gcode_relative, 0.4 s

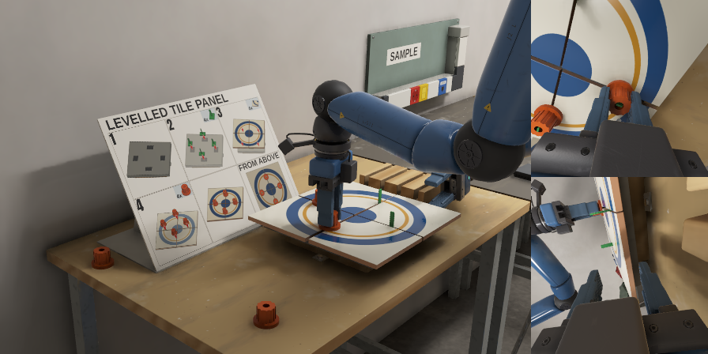R 403 -103 70, -1 98 -18, 0 -18 -98, 52. L 481 153 81, -1 0 -100, -24 97 0, 27. Base. Camera -206 1079 579, 64 -69 -34, -74 -68 0

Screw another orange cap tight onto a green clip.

T2 G91 G1 X0.3 Y-0.1 Z0.3 A-0.1 B-0.1 C7.8 S41.5
